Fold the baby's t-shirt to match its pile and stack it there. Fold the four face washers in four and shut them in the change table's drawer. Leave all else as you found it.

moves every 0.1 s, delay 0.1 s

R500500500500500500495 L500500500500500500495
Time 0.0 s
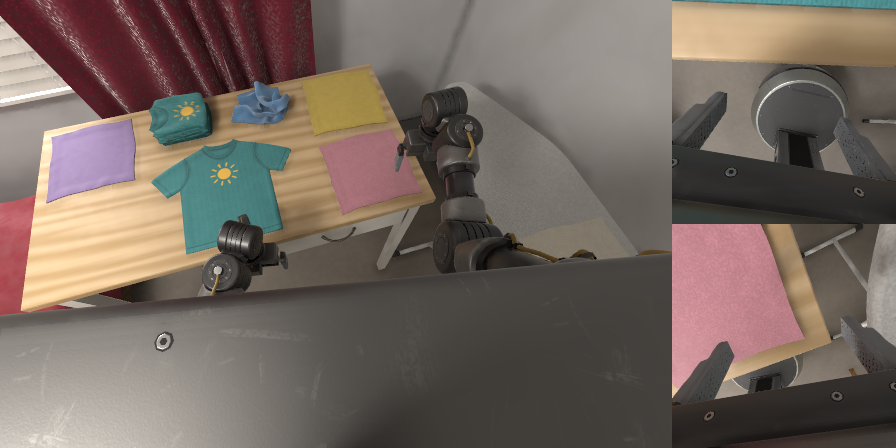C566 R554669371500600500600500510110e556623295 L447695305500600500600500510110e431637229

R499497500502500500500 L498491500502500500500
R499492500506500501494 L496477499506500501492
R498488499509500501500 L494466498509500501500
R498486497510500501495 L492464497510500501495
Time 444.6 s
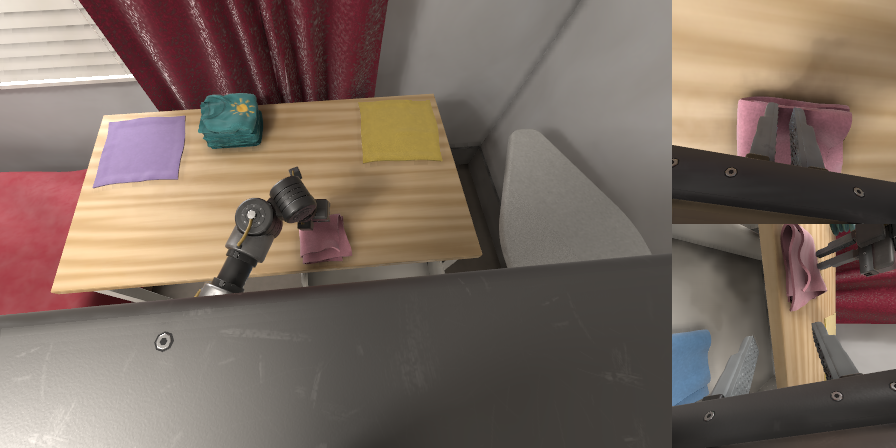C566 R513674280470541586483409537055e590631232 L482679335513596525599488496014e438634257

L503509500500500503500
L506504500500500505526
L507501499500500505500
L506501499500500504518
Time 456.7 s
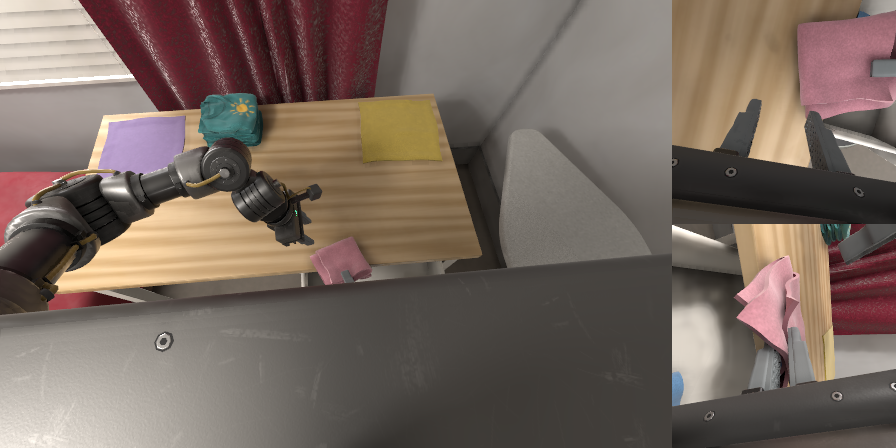C566 R502678296466536587487407534009e583633233 L478665320534594507519500402046e395599301

R502486487493492496500 L461493518500483499500
R502486486493492496500e519495505 L460494518500483500504
R501487486493492496500 L460496518500483500500
R501489486493493496500 L461497518500483500504
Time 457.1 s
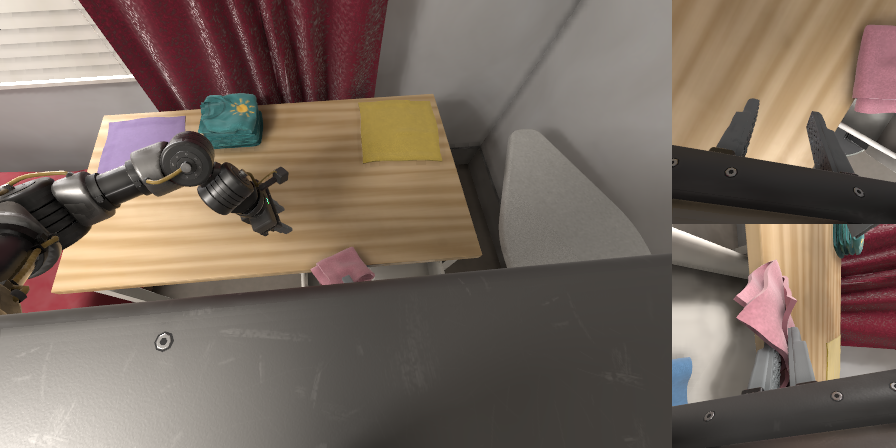C566 R503673291460546579478411541009e591631234 L462662327532593515542500409050e383595296

R501492486493493496500 L462499518500483499500
R501495486493492496500 L461500518501483499503
R501498486493489495500 L459501519502483499500
R501500486494485495500 L458501519502483500504
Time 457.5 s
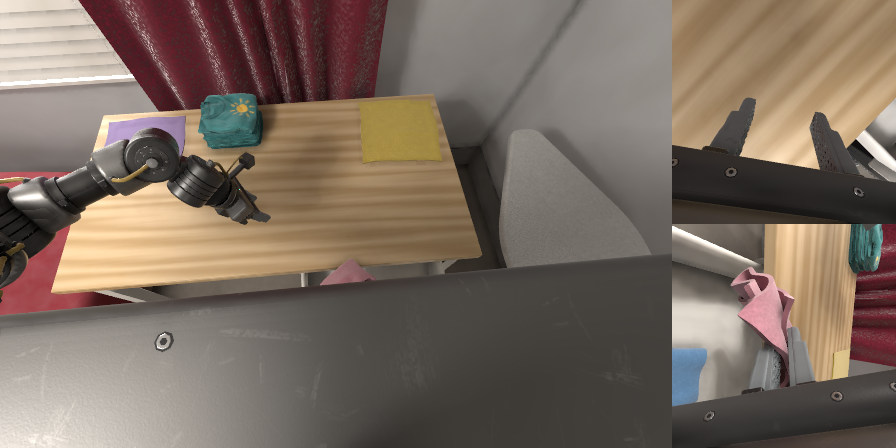C566 R504669285455556570469417547009e596629234 L447662335529593522562500422057e373592289

R502503486494483495500 L457501520501483500500
R502504486494483494500 L455501521501483499503
R501505487495483494500 L455502521501484499500
R500505487495483494500 L454502522502484499504
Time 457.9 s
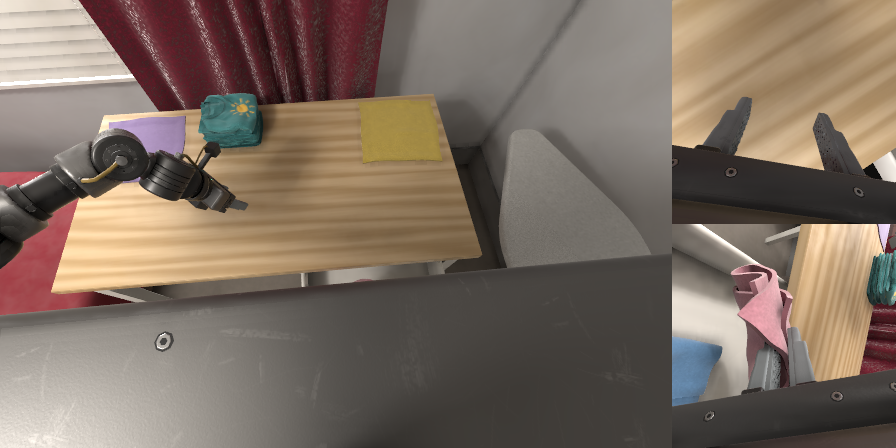C566 R504670279446564555454423545009e604626241 L429662343523592530579500438064e366590283

R501506489494483495500 L454502522502483499500
R502507491495483494500e516489542 L455502522501483500504e490492493
R502508494497483494500e512489541 L457502521501484500500e493493496
R503509495498484495500 L458502522502484500503e495495497
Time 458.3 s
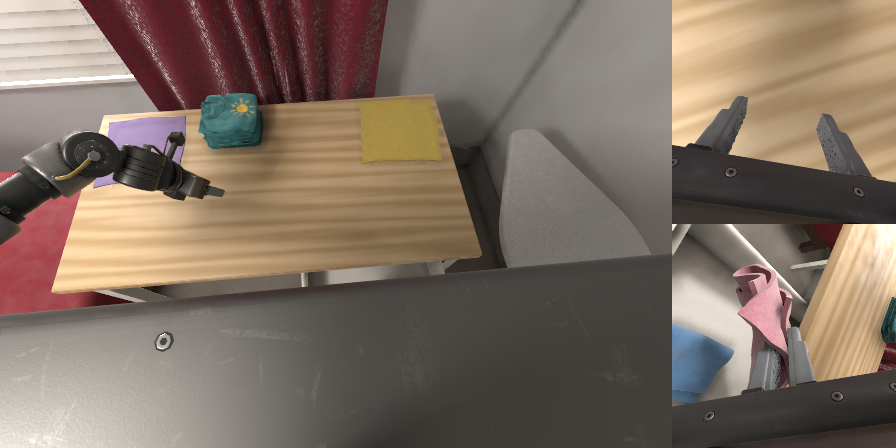C566 R505672275441572537439430537009e611622254 L411663352517592536591500458072e361587279

R505511496499485495500 L459503521502483499500
R506512496500485495500 L460503521502483499500
R507513497500485495500 L462503521501487500500
R507514498500485495500 L464505521501490500500
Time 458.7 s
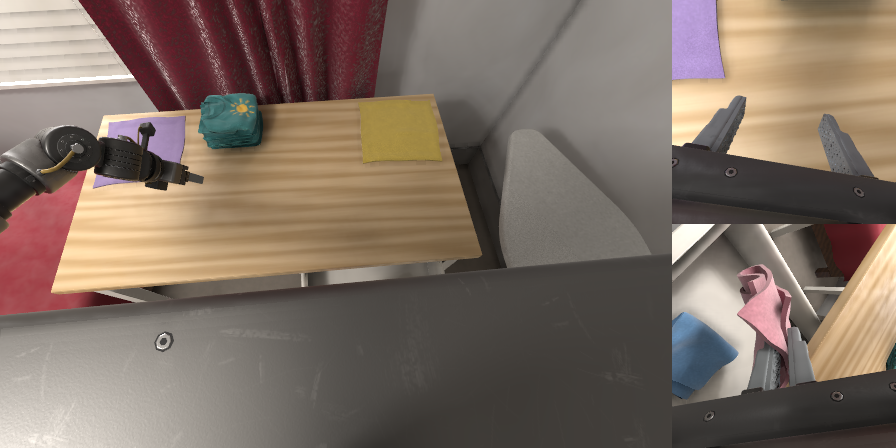C566 R506676273440576524428435524009e614618266 L394664360509591541598500480075e360586278

R508514499500485495500 L466507521501492500500
R508514499500485495500 L467510520501492500503
R508513500500487496500 L467512519501493501500
R508512500500490498500 L468514519502493501504
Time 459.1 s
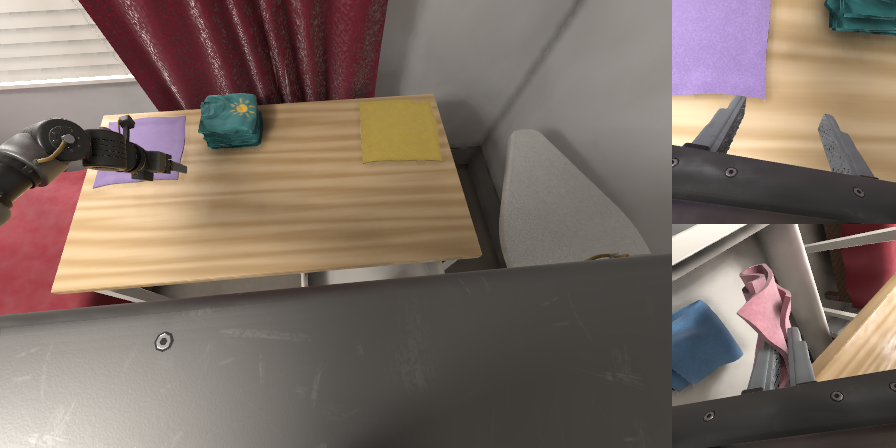C566 R509682272441580512420440509009e615614276 L380667368504590543600499493075e362586281

R508512500500491499500 L469515520502493501500
R508512500501492499500 L470516520501492500500
R509512502501492499500 L471517520501492500500
R509511501501492499500 L474516519501493500500
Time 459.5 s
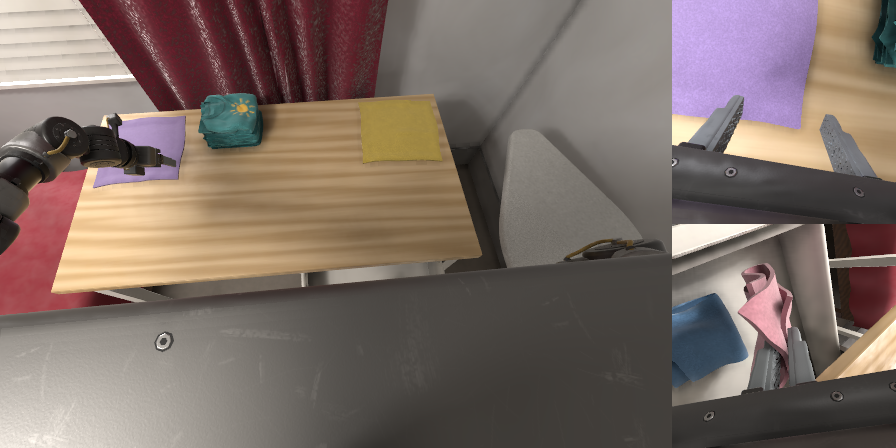C566 R513687273442581505419442498009e615612281 L367673377499590544600500503079e368587288

R506507501 L484510512501496501500
R502503500 L494503505
hold
hold
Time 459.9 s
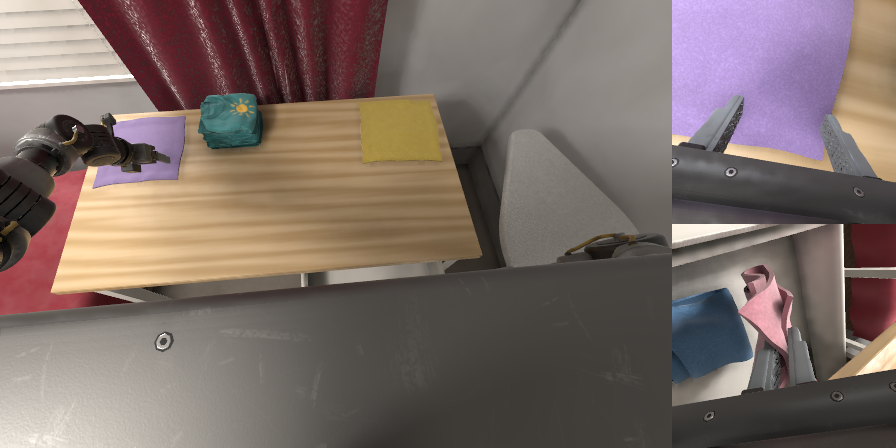C566 R515690273442582501418443493009e615611282 L360678381496589545600500509079e376588296

hold
R500500500500499500500
hold
hold
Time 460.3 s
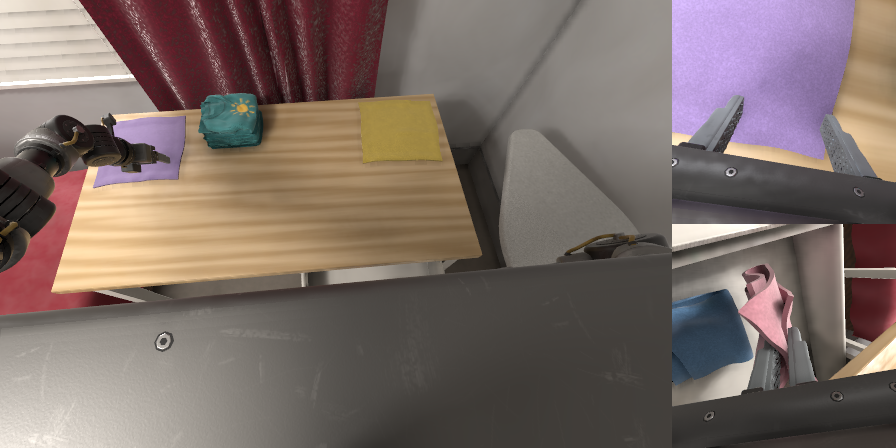C566 R515690273442582501418443492009e616611282 L360678381496589545600500509079e376588296

L500500500
hold
hold
hold
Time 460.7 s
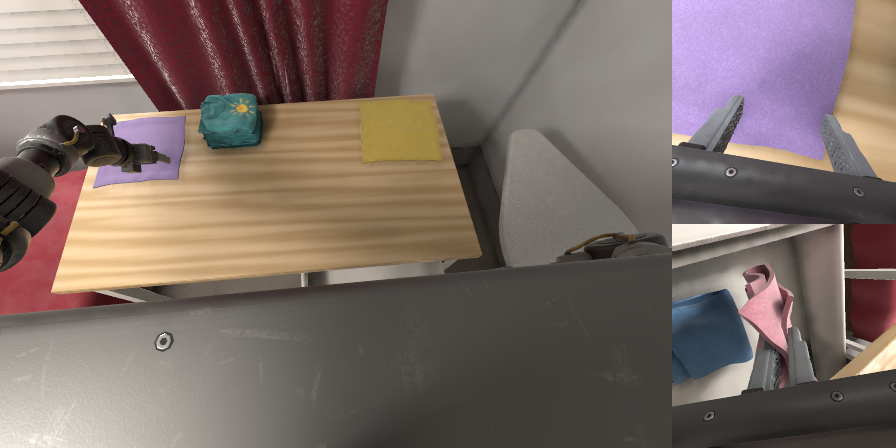C566 R515690273442582501418443492009e615611283 L360678382496589545600500509079e377588296

hold
hold
R502504500 L500503500
R504509500 L500507499
R506512501 L500509500
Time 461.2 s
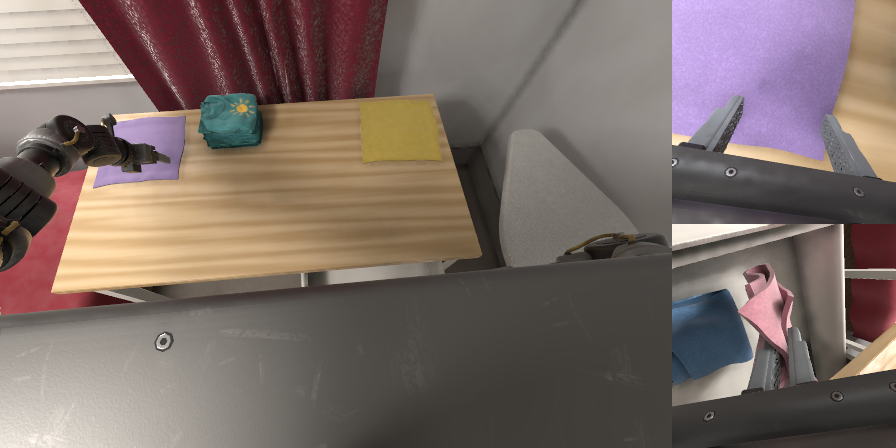C566 R515691273442582501418443492009e615611282 L360678382496589545600500509079e377588296

R507512501 L500509500
R508510501 L501509500
R510510501 L501510500
R511508501 L501511500
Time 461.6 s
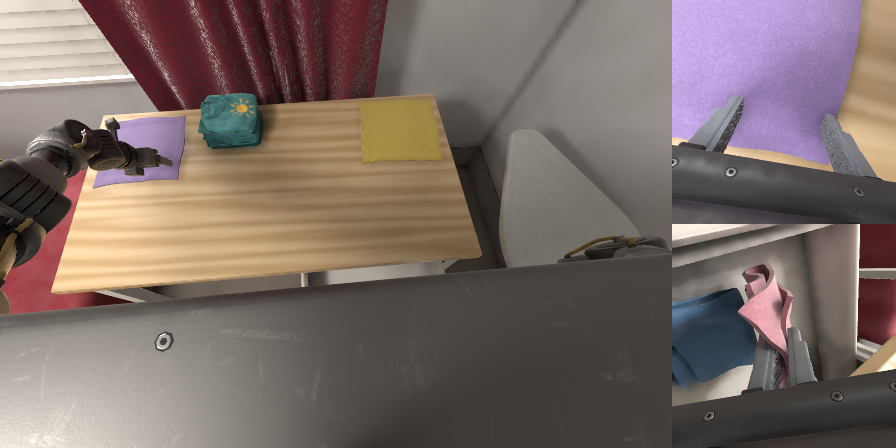C566 R518695273442582501418443492009e616611281 L360682381496589545600500509079e381589299

R513508501501499501500e506496499 L500508500500499500500
R515506501e508494499
R516506501500500502500e509493498 L500503499
R516506502500500502500 L501505496e494504494
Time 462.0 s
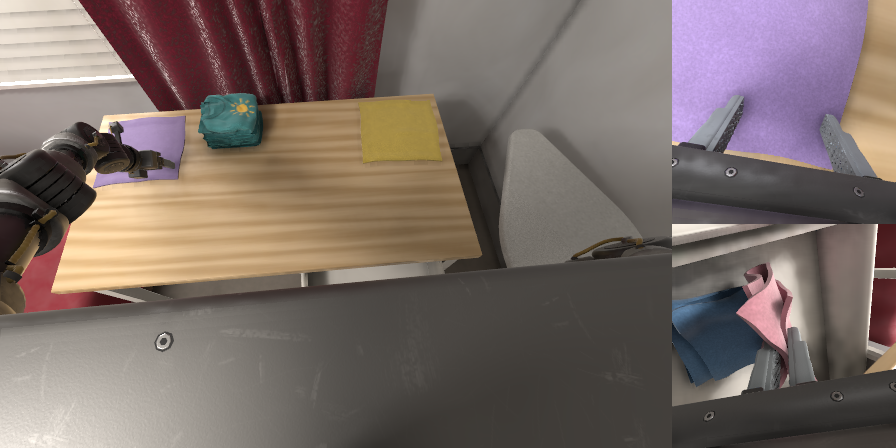C566 R522698274441581501419442492009e618610280 L360685382496589545600500510079e388589304

R516507502 L501503494e477506480
R515508502500499501500 L501503490e469509472
R514510501500500502500 L501502487e473509472
R513511501 L501502483e475509471
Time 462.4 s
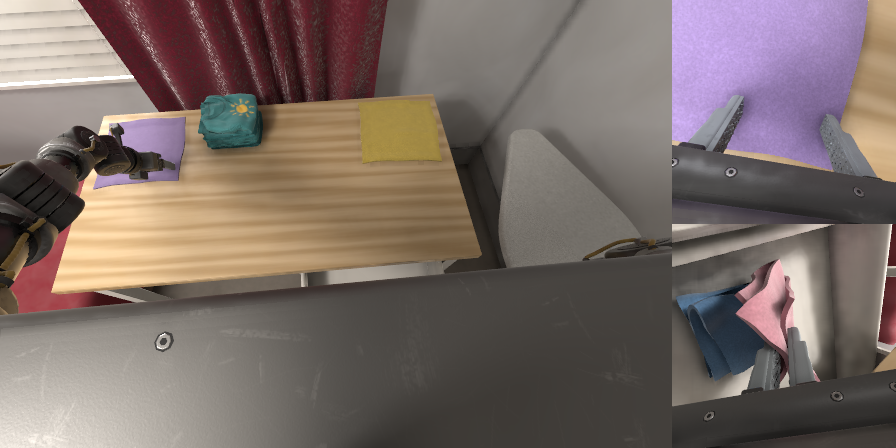C566 R529701274440580501421440492009e621607279 L360685380495589546600500510079e382591298

R513511501500500502500 L503502479
R511511502 L504502475
R510512501500499501500 L505502472
R507511501501499501500 L506502469
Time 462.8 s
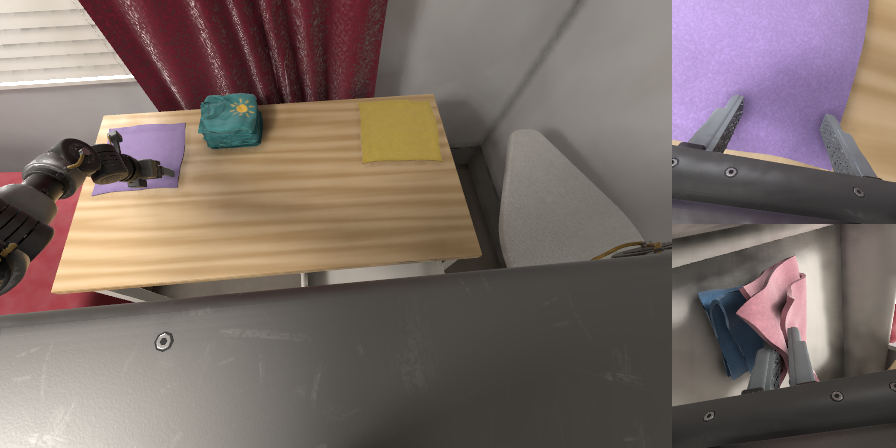C566 R534706275438578501422438493009e622607278 L361685373495589546599500510079e372594286

R506510501 L507502467
R505509501500500501500 L508502467
R504508500500500501500 L508502468
R503508500500500502500 L509502470
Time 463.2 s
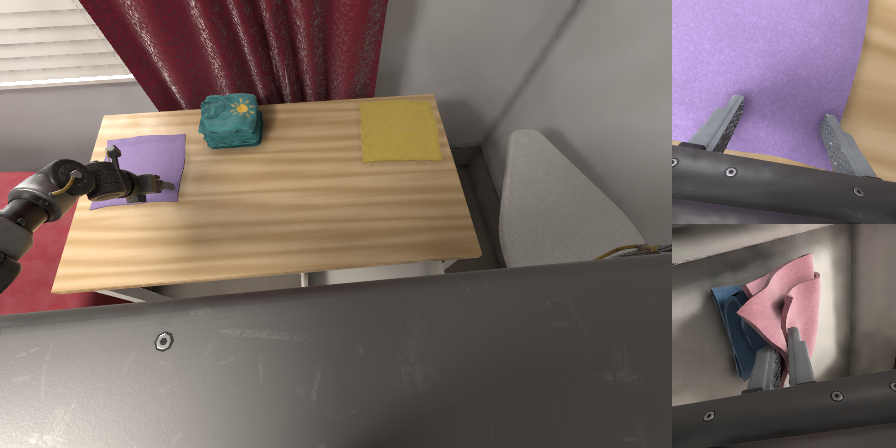C566 R537710275437577501423437492009e622608277 L364685361495589546599500510079e364596273

R503508500 L509502471
R502507500 L511502472
R501507500 L513502472e489496480
R500507501 L515502473
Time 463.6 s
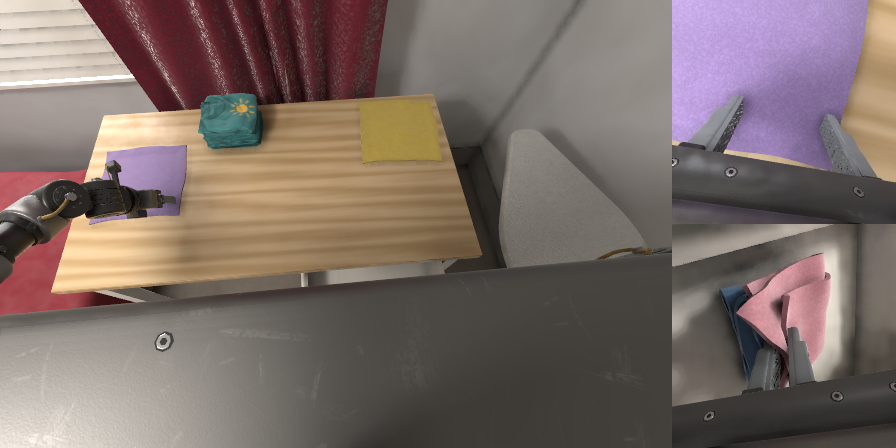C566 R538713275435576501424436492009e621609276 L368685350495589546599500510079e359595263

R500507501 L516502473
R500506500 L517502473
R500505500 L517502474
R500503500 L512502482
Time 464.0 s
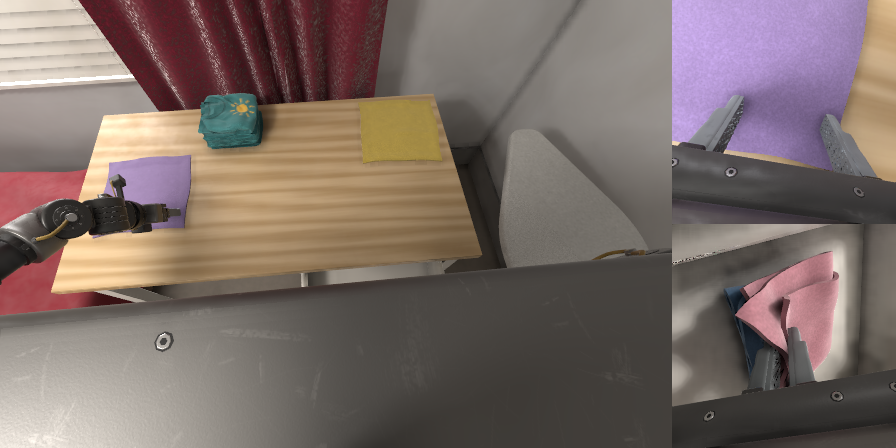C566 R538716275435576501424436492009e619611276 L374685340495589546599500510079e355594255

hold
R500501500
hold
hold
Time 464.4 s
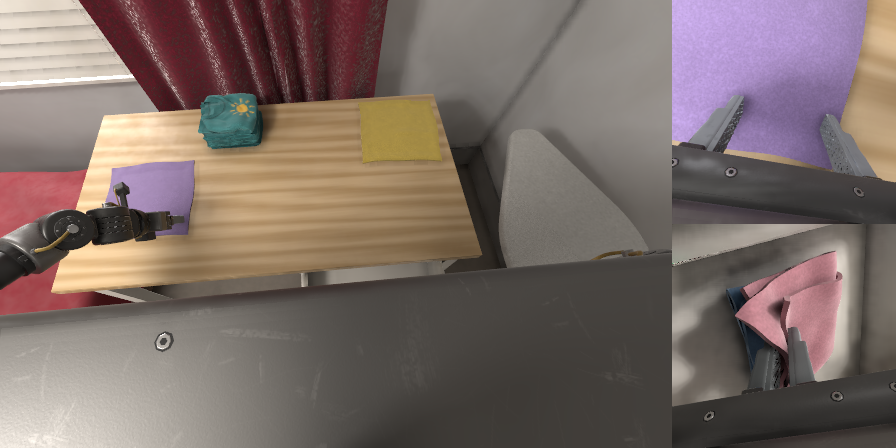C566 R538717276435576501424436492009e619611276 L377685336495589546599500510079e354594253

hold
R501500500500500497510 L509502495
R502501500500500494500 L517502492
R502501500501500493500 L523502490
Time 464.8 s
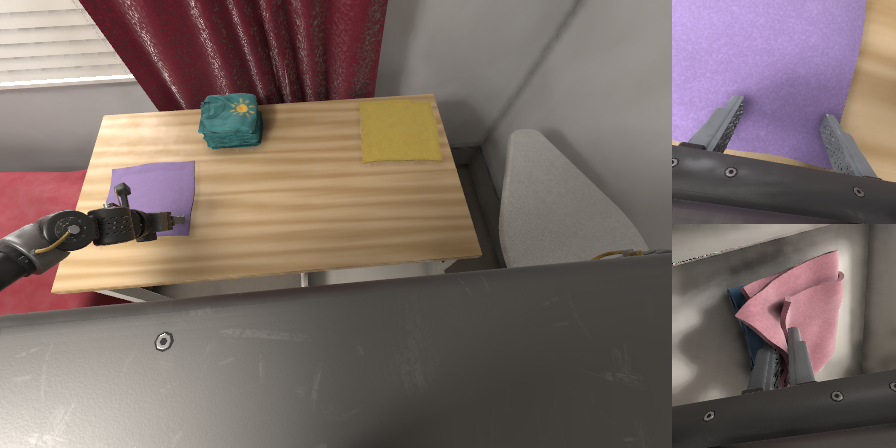C566 R539717275437578501422438493009e619611276 L378685335495589546599500510079e355594253

R502501500501499492511 L526502490
R503501501501500491500 L529502490
R503501501501500491507 L530502490
R503501500501500490500 L532502490
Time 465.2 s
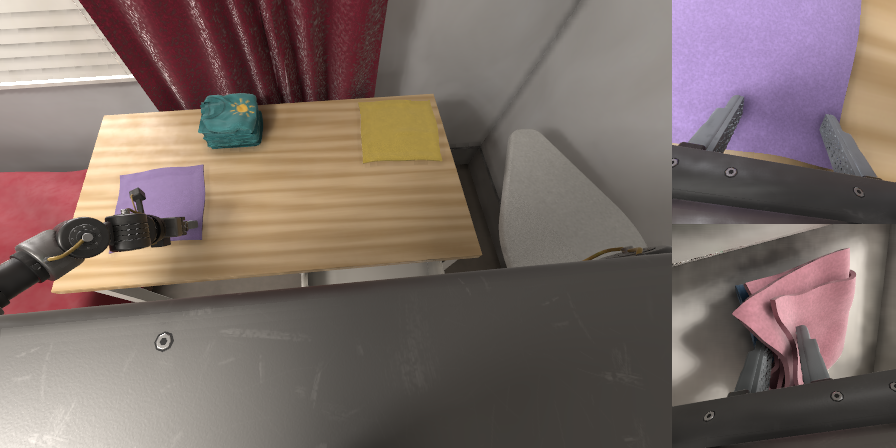C566 R540718276447585502416447492031e618611277 L388685332495589546599500510079e356597252

R504501501501500490507 L534502490
R504501501501500490500 L536502490e509511503
R505501500501500491508 L537502490499501500500
R504500500500500492500 L538502490
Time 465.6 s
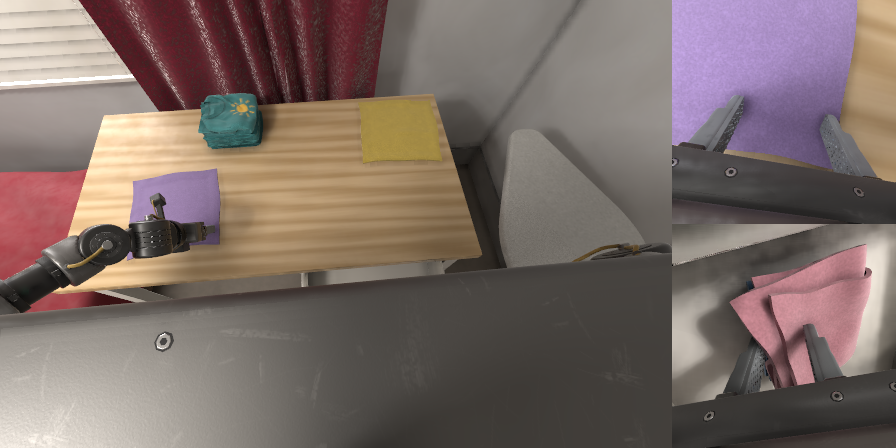C566 R541718276459591503409459491046e618611278 L401685329495589546599500510079e359601252

R505500500500500492506 L539502491
R504500502501500492500 L540502491
R505500501501500493506 L540502491
R504500501501500493500 L539502492
